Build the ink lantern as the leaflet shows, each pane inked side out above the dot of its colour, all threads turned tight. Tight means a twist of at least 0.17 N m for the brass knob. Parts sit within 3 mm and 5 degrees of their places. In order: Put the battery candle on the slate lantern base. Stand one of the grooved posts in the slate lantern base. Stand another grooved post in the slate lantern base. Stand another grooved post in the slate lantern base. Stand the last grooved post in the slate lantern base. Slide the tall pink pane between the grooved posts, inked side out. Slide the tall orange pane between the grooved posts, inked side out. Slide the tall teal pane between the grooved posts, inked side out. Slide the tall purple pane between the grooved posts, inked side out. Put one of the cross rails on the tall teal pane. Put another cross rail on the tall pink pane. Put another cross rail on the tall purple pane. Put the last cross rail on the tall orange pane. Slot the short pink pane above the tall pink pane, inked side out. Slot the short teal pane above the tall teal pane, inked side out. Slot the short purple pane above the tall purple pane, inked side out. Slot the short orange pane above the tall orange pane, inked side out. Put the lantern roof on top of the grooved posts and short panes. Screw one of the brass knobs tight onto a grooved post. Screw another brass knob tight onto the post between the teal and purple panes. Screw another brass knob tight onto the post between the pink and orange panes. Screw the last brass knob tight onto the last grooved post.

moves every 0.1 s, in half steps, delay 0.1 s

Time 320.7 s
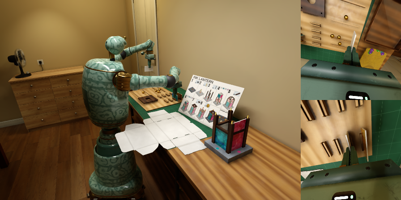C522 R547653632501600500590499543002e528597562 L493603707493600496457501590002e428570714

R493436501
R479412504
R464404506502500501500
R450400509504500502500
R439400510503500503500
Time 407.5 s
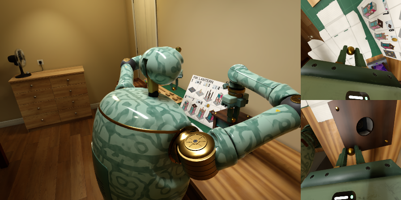C522 R589611442499600500582501558023e603567372 L535606546501600500595499468024e464559532

R496502498500382500500
R497504497500384500500e506552511
R499504497501384503500
R499502497499382502500e501528507
R499502497500380500500e501510503
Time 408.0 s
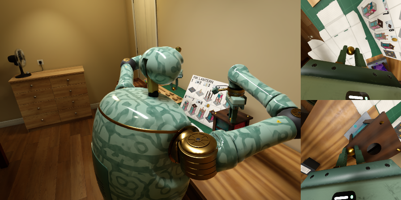C522 R589611442500600499489501599023e604578374 L535606546501600500595499468024e464559532

R499502497500380500500e501502498
R502502496502382501500e502500496
R502502496502382501500e501504498
R502502496500384500500e501504498
R501502498500382500500e500502500
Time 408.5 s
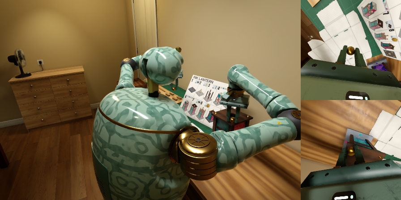C522 R589611441501600500407501537023e604578374 L535605546501600500595499468024e464559532

R503502499500382500500e501504498
R503502499502382501500e501504498
R503500499501392503500
R501494498500432500500
R501486498500478500500
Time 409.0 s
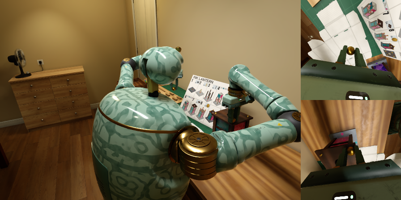C522 R590611441501600501415501448023e604580374 L535606546501600500595499468024e464559532

R502478495500510500500
R505476489500524500500
R505482489500526500500
R504488491500522500500
R502492495500512500500
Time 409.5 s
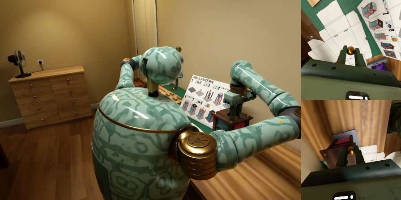C522 R591606439501600501407501462023e604574371 L535606546501600500595499468024e464559532

R499496497500504500500
hold
hold
R495510506
R490520513
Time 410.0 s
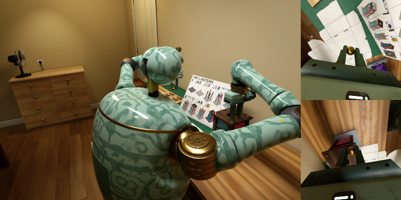C522 R591607439501600501407501464023e604575372 L535606546501600500595499468024e464559532

R491522511
R493518506500500500500
R497512501
R498508499500508500500
R496502498499550502500
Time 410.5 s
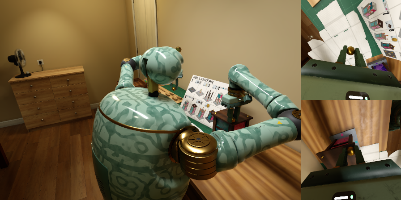C522 R589611441501600500405501470023e604578373 L535606546501600500595499468024e464559532

R496502498499594502500
R498502499499616502500
R498502499498620499500
R498502499498624499500
R500502500498622499500
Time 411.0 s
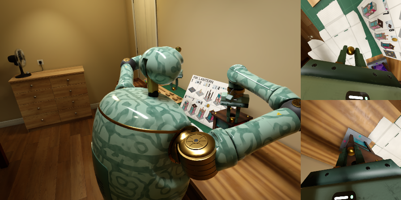C522 R589611441501600500421501561023e602566371 L535606546501600500595499468024e464559532

R500502500497620501500
R500502500497620501500
R500502500498620499500
R500502500498620499500
R500502500498622499500e474448504
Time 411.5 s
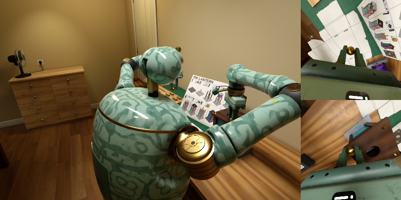C522 R589611442500600500520500598023e598553370 L535606546501600500595499468024e464559532

R502502501498622499500
R502502501497620501500
R502502501497620501500
R501502498498622499500e477468507
R501502498498622499500e490486502
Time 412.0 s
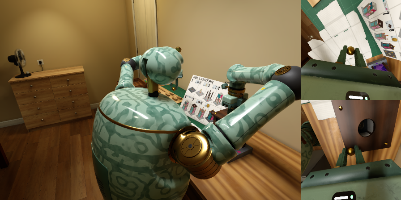C522 R589611442500600501599500513023e591542371 L535606546501600500595499468024e464559532

R501502498498620499500e500500500
R501502498497620501500e503504499
R501502498497622501500e500500500
R501502498498620499500e500500500
R499502497498622499500e501500498
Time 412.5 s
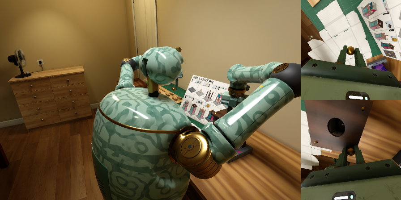C522 R590611442500600501555501417023e591541371 L535606546501600500595499468024e464559532

R499502497498620499500e500500500
R499502497498620499500e500500500
R499502497498612499500e500500500
R499502497500572500500
R499502497500526500500
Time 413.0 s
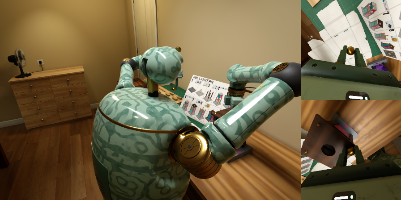C522 R590611441500600501473501404023e590540370 L535606546501600500595499468024e464559532

hold
hold
R500498500500500500500
hold
hold
R498500499
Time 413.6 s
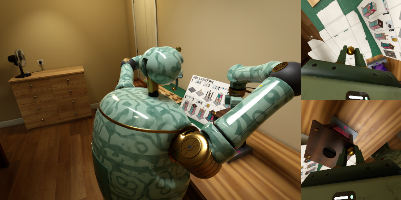C522 R590611441500600501470501405023e590540370 L535606546501600500595499468024e464559532

R498500499500498500511
R498500499500462500500
R498502499500414500500
R500502500500386500500
R500500500502378501500
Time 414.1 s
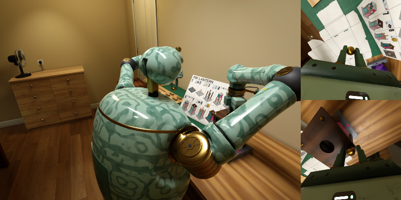C522 R590611441500600500521500402034e594546370 L535606546501600500595499468024e464559532

R499500502502378501500
R499498502502380501500
R497498501500378500500
R497500501500378500500
R498500499502380501500
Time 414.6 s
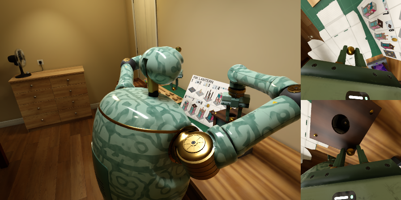C522 R589611442499600500599501488034e600559370 L535606546501600500595499468024e464559532

R498500499502380501500
R496500498500380500500
R496498498500380500500
R496498498502378501500
R498500499502378501500e507550510
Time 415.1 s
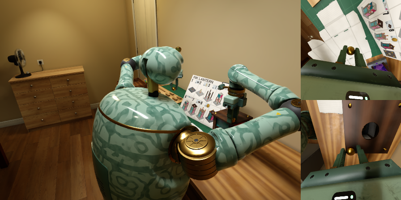C522 R589611442499600500554501584034e603571372 L535606546501600500595499468024e464559532

R499500497503378499500
R499500497501380498500
R497498497500380500500e500514504
R499498497500380500500e500496500
R501498498502380501500e500492496
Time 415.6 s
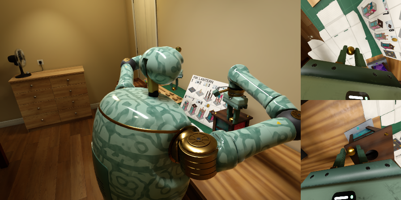C522 R589611441500600499447501585034e604578374 L535606546501600500595499468024e464559532

R501500498502378501500e501500498
R499498497502380501500e501502498
R499500497502378501500e501502498
R501498498502378501500e500500500
R501498498502380501481e501500498
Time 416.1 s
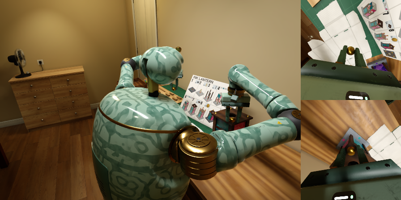C522 R589611441500600500400500501034e604578374 L535606546501600500595499468024e464559532

R500498500500416500500
R500498500501462498500
hold
R501498498500502500500
R501498498500536500500
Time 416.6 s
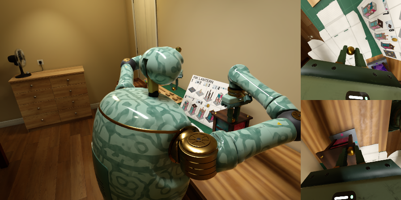C522 R589611441500600500407500463024e604579374 L535606546501600500595499468024e464559532

R498498499500584500500
R496498498498614499500
R496498498498620499500
R498500499498622499500
R498500499498620499500
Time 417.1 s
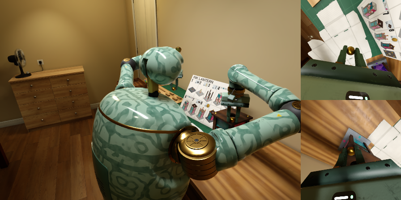C522 R589611441500600500416500555024e603567371 L535606546501600500595499468024e464559532

R499498502498622499500
R499500502498620499500
R500500500498620499500
R500500500498620499500
R500500500496620498500
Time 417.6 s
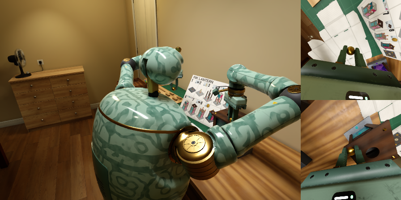C522 R589611442499600500513500599024e599555370 L535606546501600500595499468024e464559532

R500500500496622498500e471444507
R500500500498620499500
R500498500498622499500
R503498499498620499500
R503500499500620500500e489484500
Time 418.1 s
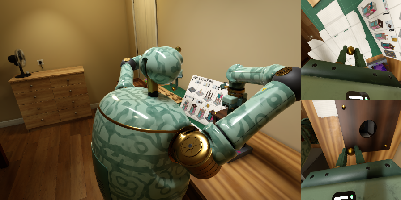C522 R589611442499600500598501520024e591542371 L535606546501600500595499468024e464559532

R501500498498620499500e499498497
R501500498498620499500e501500498
R501500498498622499500e498496499
R501500498498620499500e499498497
R501500498498622499500e502502496
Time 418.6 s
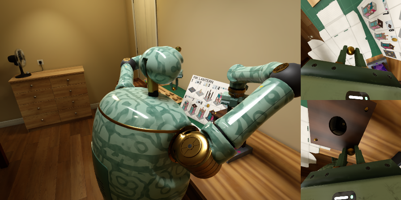C522 R590611442500600501562501421024e591541371 L535606546501600500595499468024e464559532

R502500496498620499500e501500498
R500500496498622499500e501500498
R499500497498620499500e498498499
R499500497498586499500e500500500
R499500497498538499500
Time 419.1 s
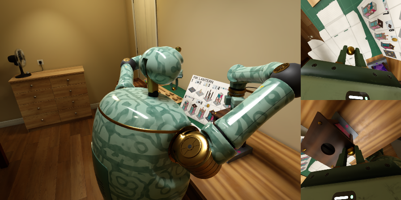C522 R590611441500600501473501404024e591541370 L535606546501600500595499468024e464559532

hold
hold
R498500499500500500500
R498500499500498500510
R498500499500460500500
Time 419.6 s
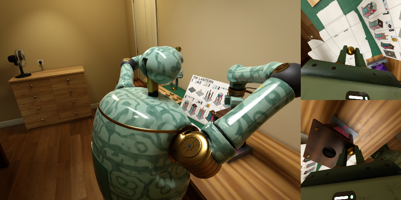C522 R590611441501600501472501404033e591541370 L535606546501600500595499468024e464559532

R500498500500412500500
R502498501500386500500
R499498502502380501500
R497500501502380501500
R497500501500380500500
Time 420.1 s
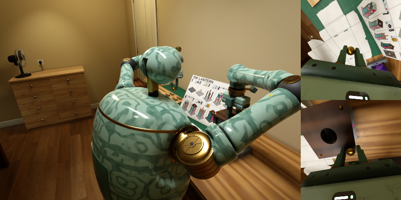C522 R590611442500600501572501431034e598552369 L535606546501600500595499468024e464559532

R497500501500378500500
R497498501500378500500
R498500499502380501500
R498500499502380501500
R496500498500378500500
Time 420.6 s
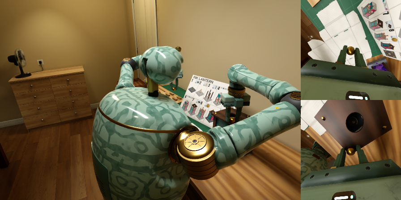C522 R589611442499600501597501524034e602565371 L535606546501600500595499468024e464559532

R496498498500378500500e509552515
R496498498500378500500
R499500497502380501500
R499500497502380501500
R497500497500380500500e501516503
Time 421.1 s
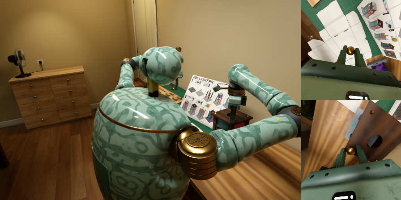C522 R589611442499600500520501598034e604577374 L535606546501600500595499468024e464559532

R499500497501380498500e500502500
R501498498503380499500e501502498
R499498497502378501500e501504498
R499500497500378500500e500498500
R501500498500378500500e500498500
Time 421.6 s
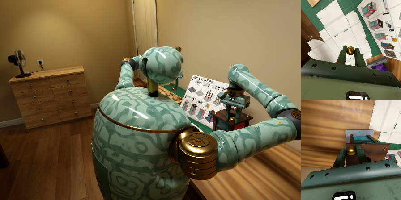C522 R589611441501600499414501552034e604578374 L535606546501600500595499468024e464559532

R501498498502380501500e501502498
R501498498502378501500e501504498
R501498498502382501482e501500498
R500498500502418501500
R500500500500466500500
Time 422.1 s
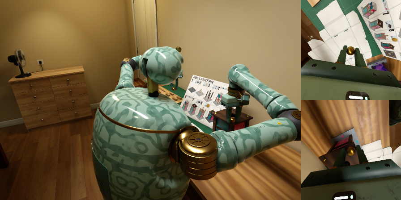C522 R590611441501600500406501465034e604578374 L535606546501600500595499468024e464559532

hold
hold
hold
R499498497500504500500
R499498497500542500500
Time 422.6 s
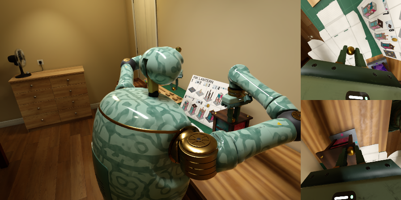C522 R589611441501600500406501466024e604579374 L535606546501600500595499468024e464559532

R498498499500588500500
R496498498498614499500
R496498498498620499500
R498498499498620499500
R497498501498622499500
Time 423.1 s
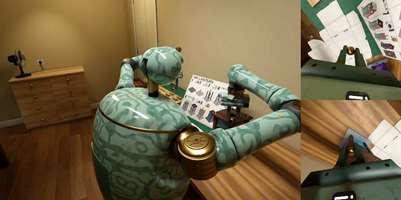C522 R589611441500600499417500556024e603567371 L535606546501600500595499468024e464559532

R497498501498622499500
R500498500498620499500
R500498500498620499500
R500498500498620499500
R500500500496620498500
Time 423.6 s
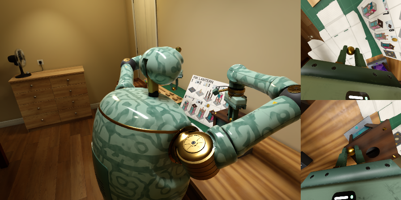C522 R589611442499600500526500597024e599555370 L535606546501600500595499468024e464559532

R500500500496622498500e472446505
R500498500498622499500
R500498500498620499500
R500498500498620499500
R503498499498620499500e488482503
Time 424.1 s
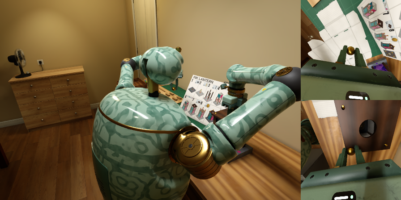C522 R589611442500600500598500519024e591542371 L535606546501600500595499468024e464559532

R501498498498622499500e498496499
R503500497500620500500e501500498
R501500498498622499500e500500500
R501500498498620499500e501500498
R501500498498620499500e501500498
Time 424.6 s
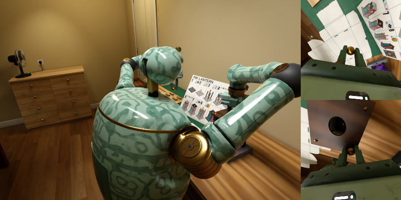C522 R590611442500600500569500427024e591541371 L535606546501600500595499468024e464559532

R500500496498622499500e499498497
R500500496498622499500e499498497
R500500496498618499500e498498499
R499498497498580499500e500500500
R499498497498534499500
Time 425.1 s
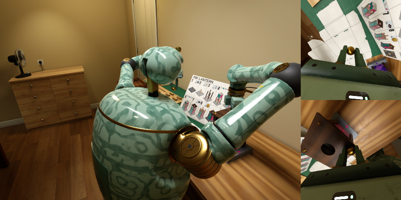C522 R590611441500600501475501403024e591541370 L535606546501600500595499468024e464559532

hold
hold
hold
R498500499500450500510
R497500501500400500500
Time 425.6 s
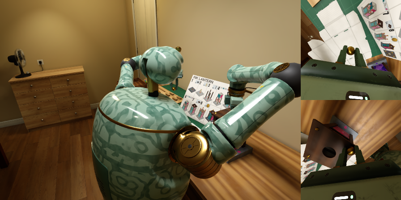C522 R590611441501600501485501401034e592542370 L535606546501600500595499468024e464559532

R500500500500378500500
R499498502500378500500
R499498502500380500500
R497498501501378503500
R498500499501380503500
